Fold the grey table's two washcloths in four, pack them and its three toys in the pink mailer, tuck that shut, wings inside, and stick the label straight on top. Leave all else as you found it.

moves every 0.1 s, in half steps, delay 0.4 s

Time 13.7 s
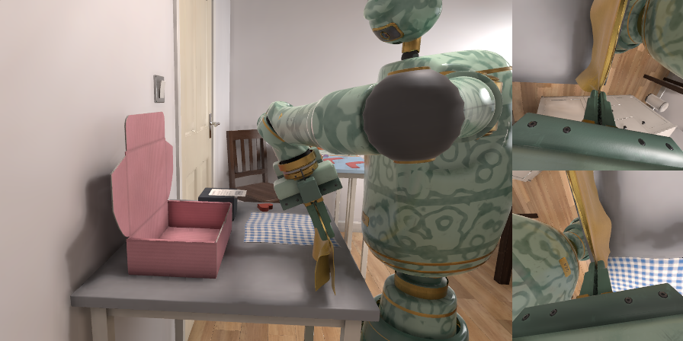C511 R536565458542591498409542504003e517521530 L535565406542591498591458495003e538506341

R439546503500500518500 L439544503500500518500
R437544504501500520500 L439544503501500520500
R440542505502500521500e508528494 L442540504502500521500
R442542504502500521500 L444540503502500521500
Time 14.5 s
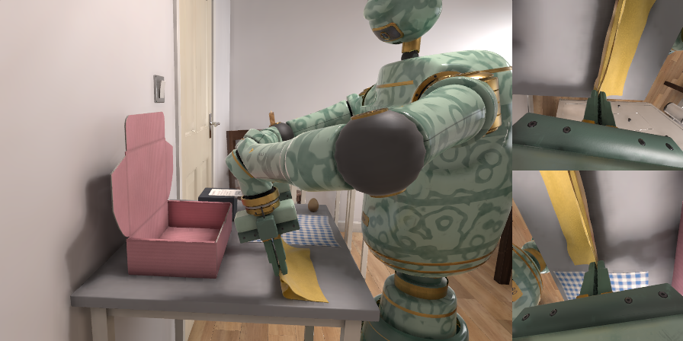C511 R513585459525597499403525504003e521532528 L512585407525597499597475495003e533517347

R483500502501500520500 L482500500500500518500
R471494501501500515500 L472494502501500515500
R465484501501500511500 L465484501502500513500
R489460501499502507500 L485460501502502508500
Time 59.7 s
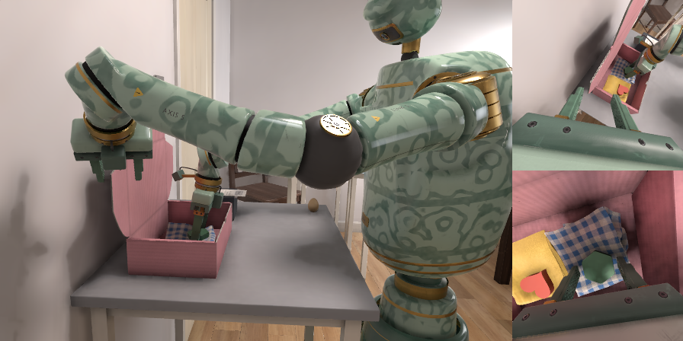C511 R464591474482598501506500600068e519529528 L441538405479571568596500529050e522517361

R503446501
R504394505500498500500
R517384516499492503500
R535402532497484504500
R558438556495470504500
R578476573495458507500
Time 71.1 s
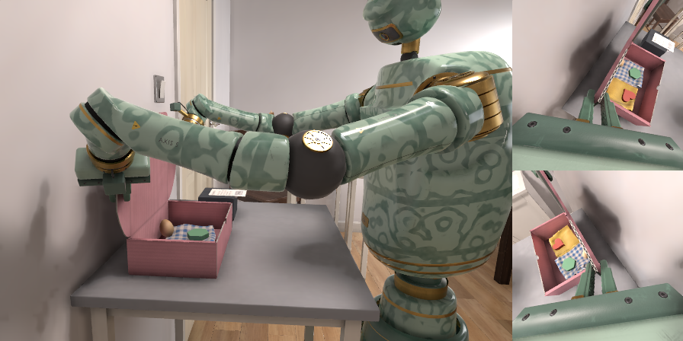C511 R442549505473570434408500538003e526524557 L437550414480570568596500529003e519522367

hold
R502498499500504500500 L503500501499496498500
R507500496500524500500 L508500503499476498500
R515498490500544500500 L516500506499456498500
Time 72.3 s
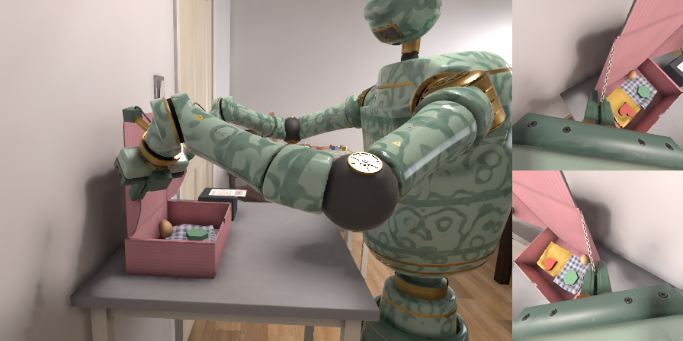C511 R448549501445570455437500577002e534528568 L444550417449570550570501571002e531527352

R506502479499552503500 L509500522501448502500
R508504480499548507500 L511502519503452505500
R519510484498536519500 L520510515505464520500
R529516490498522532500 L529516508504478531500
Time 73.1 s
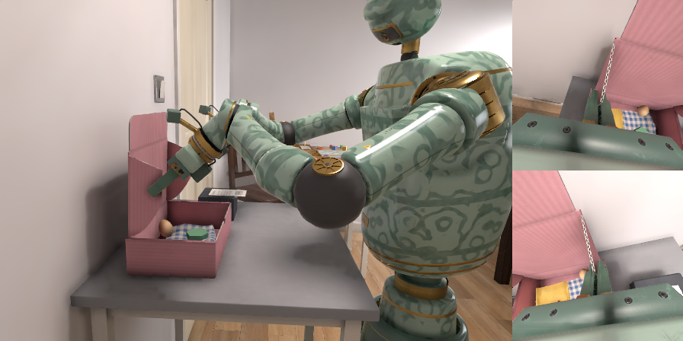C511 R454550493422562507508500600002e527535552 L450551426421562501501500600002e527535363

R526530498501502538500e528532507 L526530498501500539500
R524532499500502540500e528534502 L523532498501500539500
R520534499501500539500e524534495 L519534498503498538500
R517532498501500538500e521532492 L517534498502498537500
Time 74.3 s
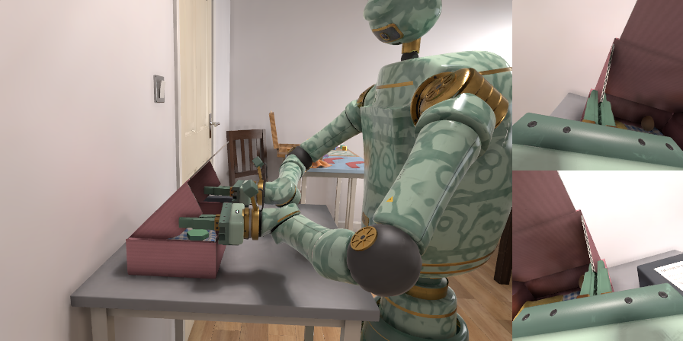C511 R466565491400500510510504599002e540551554 L463565426400500500500495600002e543552360

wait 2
R502498499
hold
R503498501498500501514
R506498499
R511498499
R517500498
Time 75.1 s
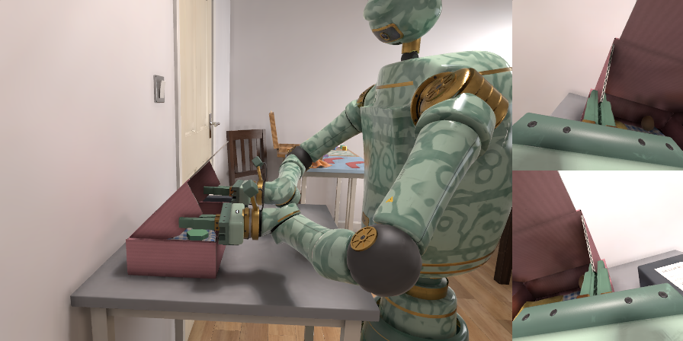C511 R466565491400500510510504599002e539551553 L463565426400500500500495600002e543552360

R536500496
R564498493e525520506
R582494489499498498500e528522507
R582490487502496495500e528522507
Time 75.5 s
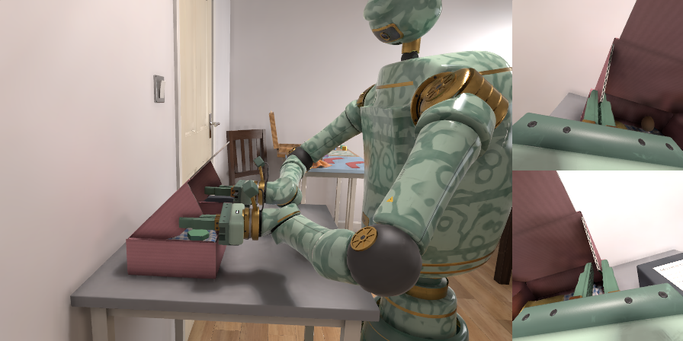C511 R468565491400500510510505599016e540552554 L463565426400500500500495600002e543552360

R562472481505488482493e511502514
R531446472507474463500e483468524
R514430464509462451492e461446526
R511426459509458446500e451438513
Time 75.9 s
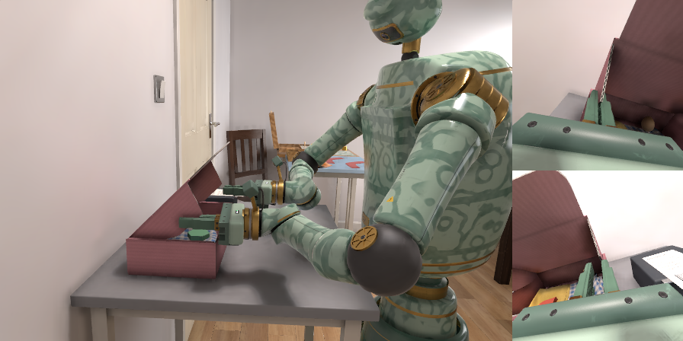C511 R482564489400501508508505600016e545555555 L463565426400500500500495600002e543552360

R509420449509464451500e438442481
R503414438508476463500e428448439
R497410430507484470500e422444409
R493408426507490474500e424426399
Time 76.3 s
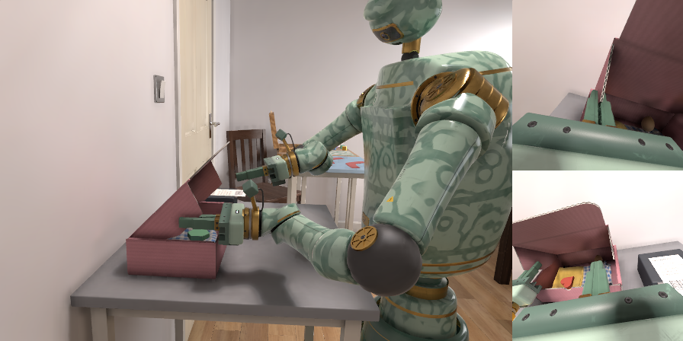C511 R489550481408536485484500599000e540547559 L463565426400500500500495600002e543552360

R482420422508492476500
R469442422507492479500
R453478436504496485500
R441518456
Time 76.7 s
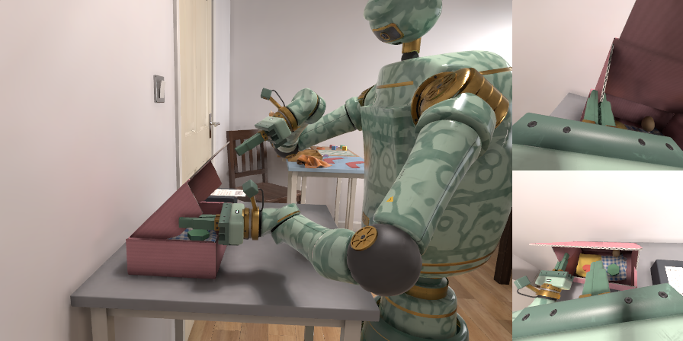C511 R489533469421556476471500596000e527538548 L463565426400500500500495600002e543552360

R449532474
R475520490
hold
hold
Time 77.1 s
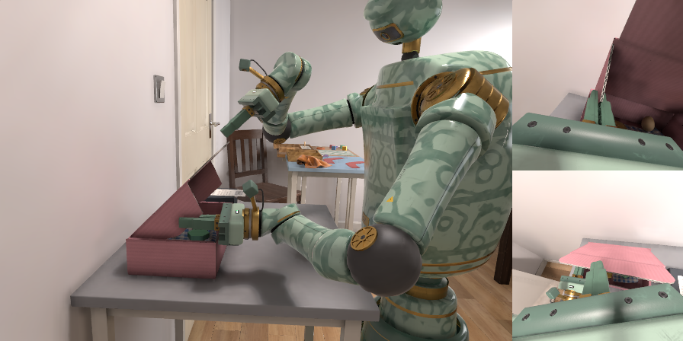C511 R480523453430567476468500595000e518523529 L463565426400500500500495600002e543552360

hold
hold
hold
R502502499
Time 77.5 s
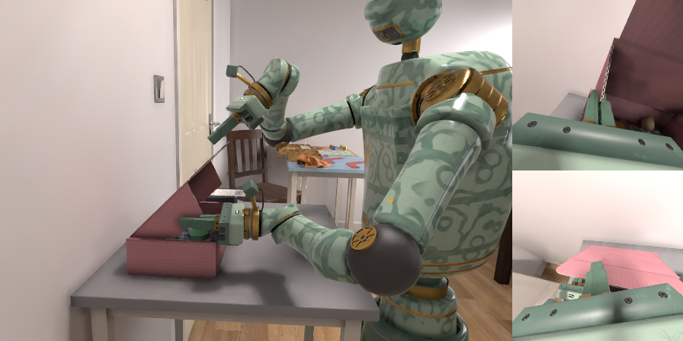C511 R475526451430567476467500595000e518526525 L463565426400500500500495600002e543552360

hold
hold
hold
R512520501
R524538499
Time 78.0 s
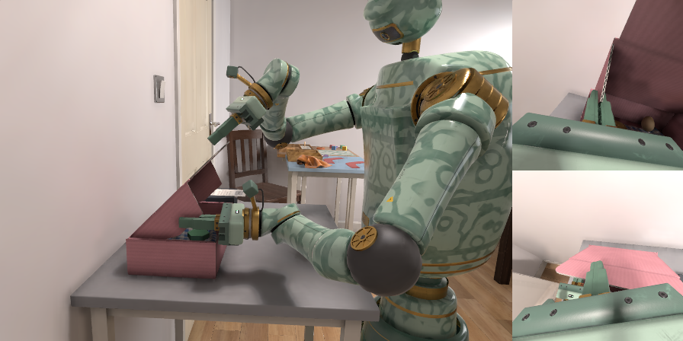C511 R475527451430567476467500595000e518527526 L463565426400500500500495600002e543552360

R530542499
R530544499499500503500
R524548499497500508500
R517550498495500513500
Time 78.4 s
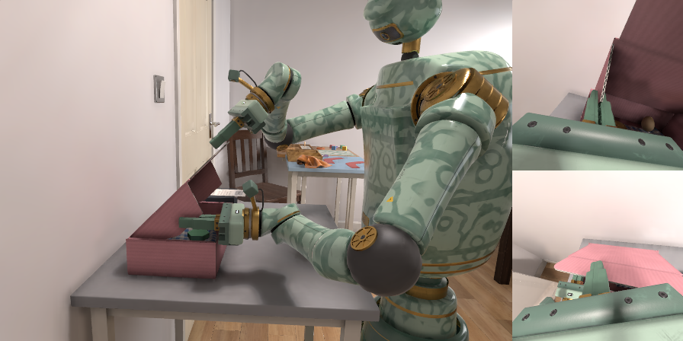C511 R477530451430567476467500595000e519528526 L463565426400500500500495600002e543552360

R506552499494500519500
R500552500492500520500
R489550501493500521500
R480548501493498521500
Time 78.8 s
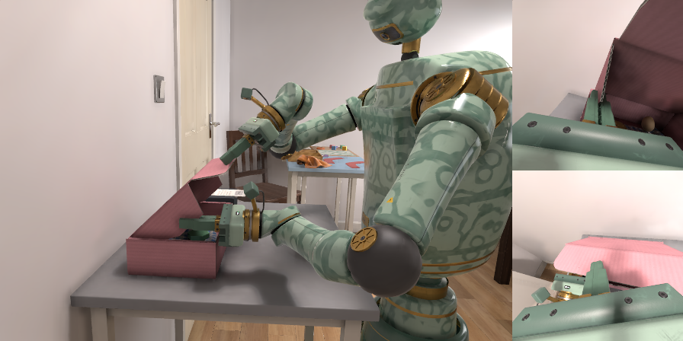C511 R482539451426562475468500595000e522535528 L463565426400499500500495600002e543552360

R473544500493498521500
R465540501493500521500
R457532503493500521500
R453522503491500522500
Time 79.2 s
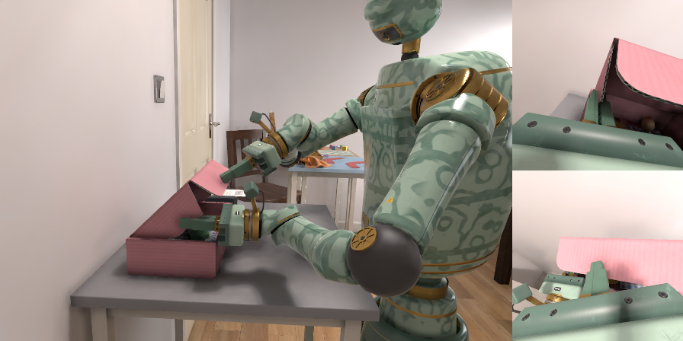C511 R480551450416545471467500594000e528544536 L463565426400499500500495600002e543552360

R453514505493500521500e499496507
R453512505495500513500e492490502
R453504500498500505500e489486496
R464496500e489484496
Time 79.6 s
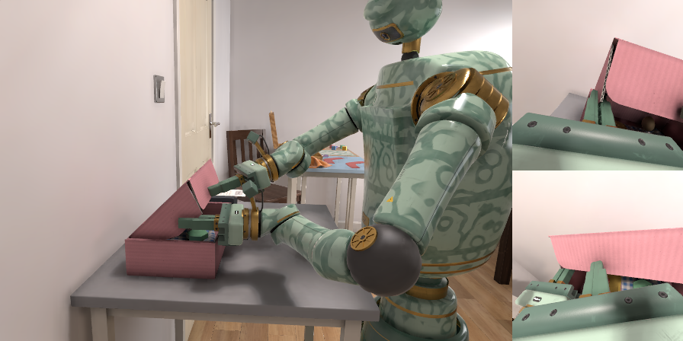C511 R472556451409527468467500594000e530546539 L462565425400499498498496600002e543552360

R479494502500500500500e492488497
hold
hold
R521492507501500497500
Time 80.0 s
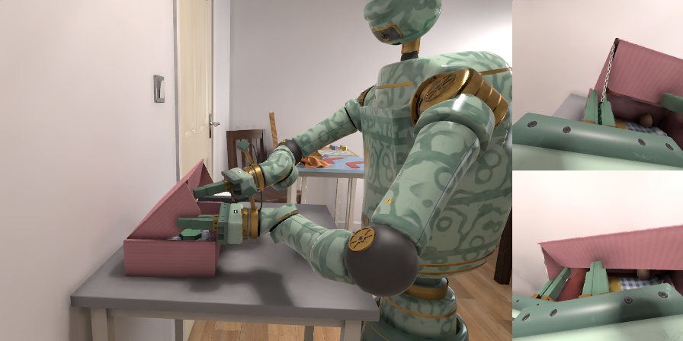C511 R464557451408520468467500594000e529544540 L462565425400500498498497600002e543552360

R548486512
R558482514501502497500e514512515
R558482514502502495500e512512512
R559480516e513514514
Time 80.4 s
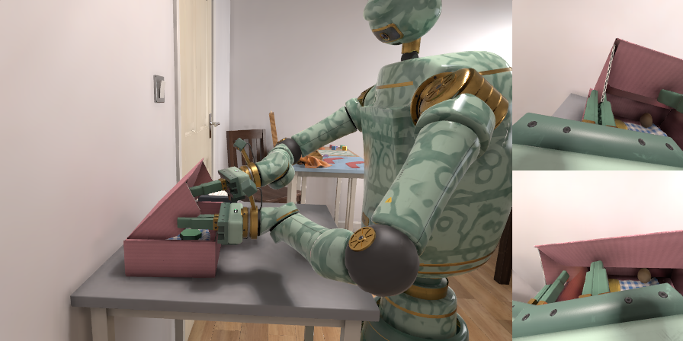C511 R464557451408521467467500594000e528543540 L462565426400501498498496600002e543552360

R554474520503500496500
R538448533504496489500
R519424544507494483500e487460537
R500414549508490480500e477434544
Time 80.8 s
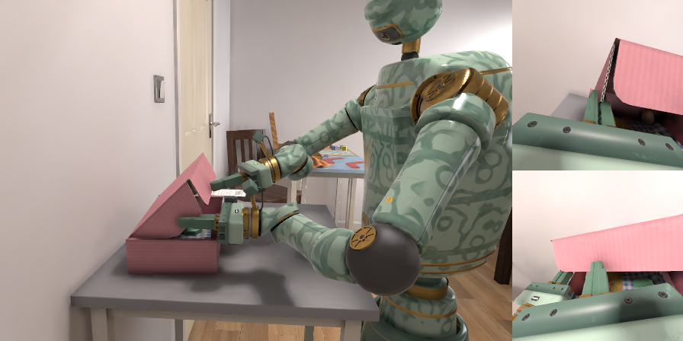C511 R477553454409524468467500594000e531546543 L463565426400500500500496600002e543552360

R480420545508488480500e478424546
R446458526507492488500e485444528
R413502505e491474504
R398528492e492494488
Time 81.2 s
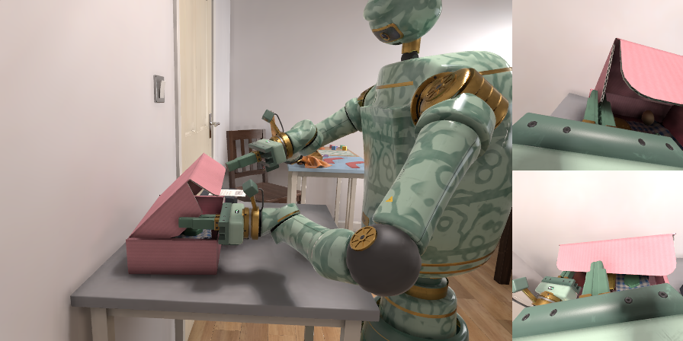C511 R483538463414536465462500593000e530539552 L463565426400500500500496600002e543552360

R400540486500500500500e489502478
R414544488e490506476
R436542491e495508480
R467538496
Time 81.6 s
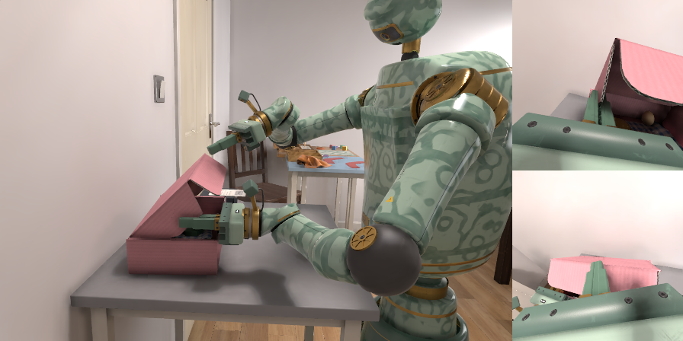C511 R469535466417542463459500591000e528532555 L463565426400500500500496600002e543552360

R490532498
R499522498
hold
hold
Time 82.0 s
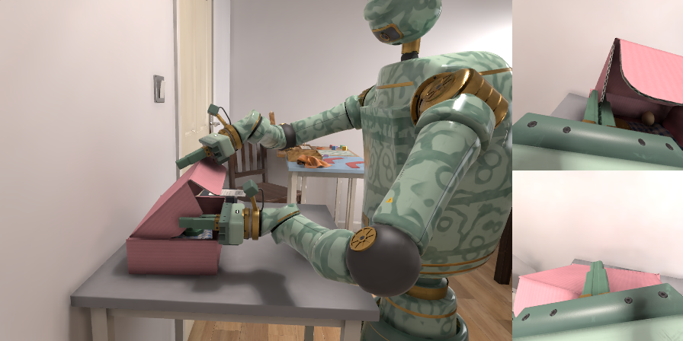C511 R452545464417542463459500591000e526533550 L463565426400500499499497600002e543552360

hold
L504498500504502498514
L509498500
L513498500
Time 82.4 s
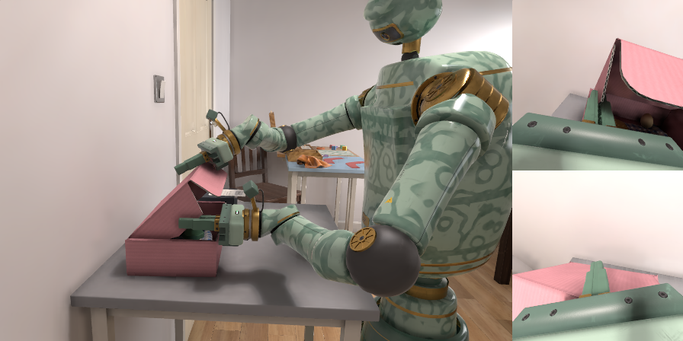C511 R452547464417543463459499591000e526534549 L463565426400499499499497600002e543552360

L522498500
L548500499e519504489
L573500500e530508483
L582500500e537514484
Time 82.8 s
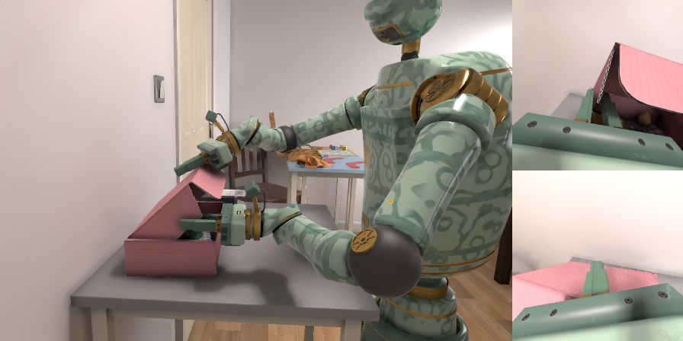C511 R452548464417543463459499591000e526534549 L464565426400500499499496600016e543553360

R504504500 L580498503499504498493e537512484
R524518499500498496500 L564492522495524494500e518484469
R543534501504496489500 L548486543492544488500e493452454
R543536501506498486500 L537484553490552485500e482434453
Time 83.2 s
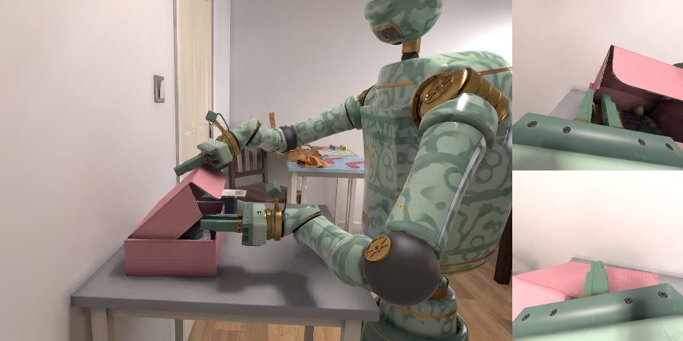C511 R452547464417543463459499591000e526534549 L476565426400500500500495600016e548554357

R531534500506498486500 L533484555490554485491
R517522498507500483500 L523484556492544488500
R509512500509500482500 L507488556494530492500
R503504501509500482500 L490490558496518495500
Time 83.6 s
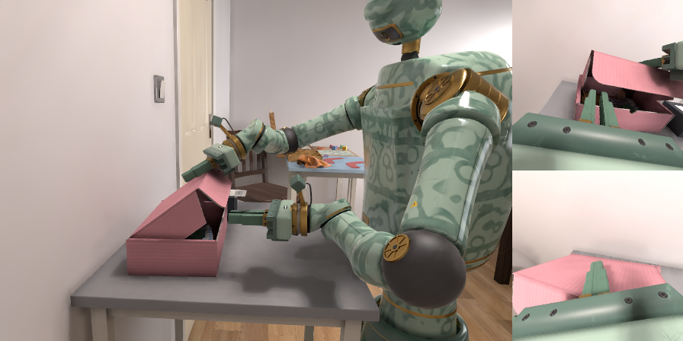C511 R459553464421549463457500590000e528536551 L491563434404509527527499596009e550547348

R501502502507500483500 L480492554e458508538
R500500500507500483500 L474494551e458512545
R501500502507500483500 L472496547e466514543
R502498499506500490500 L471508527e478508528
